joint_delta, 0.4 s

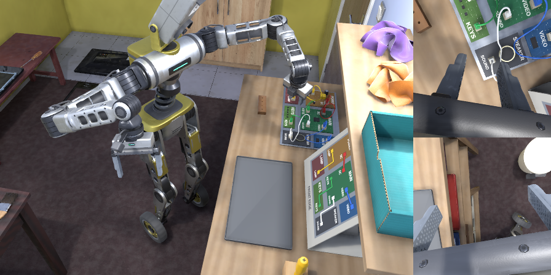R joints 126 80 -98 107 -91 105 -108, 397 -433 341, 27 -16 -95, -73 -68 -9, 110. L joints 106 48 -106 91 91 -103 126, 465 326 218, -11 32 -94, 99 -4 -13, 40. Torso joints 481. Base. Camera 1020 -787 1167, -49 51 -70, 72 69 0

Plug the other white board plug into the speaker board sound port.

L540641545608501519261500 B500500500
